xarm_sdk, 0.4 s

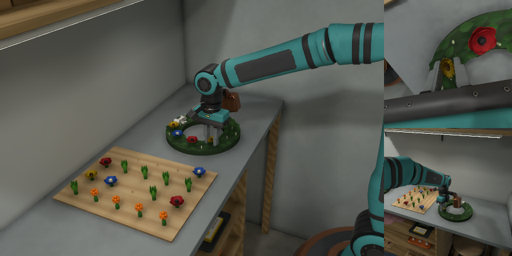R 615 68 40, 0 0 -100, 100 6 0, 23. Camera 36 915 692, 53 -68 -51, -80 -60 -4
arm.set_servo_cartesian([615.0, 67.6, 39.6, -179.9, -0.1, 93.4])
arm.set_gripper_position(178)

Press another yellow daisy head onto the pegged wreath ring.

arm.set_servo_cartesian([615.4, 67.5, 44.2, -180.1, -0.3, 93.4])
arm.set_gripper_position(76)
